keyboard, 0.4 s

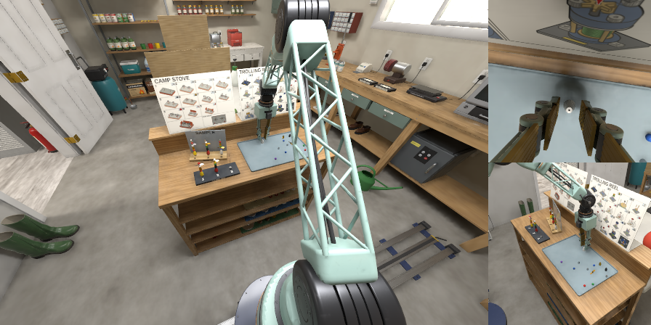R 132 675 952, 0 100 0, 94 0 34, 34. Camera 1583, 0 70 71, 100 0 0

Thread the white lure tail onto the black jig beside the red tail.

> f21 x1
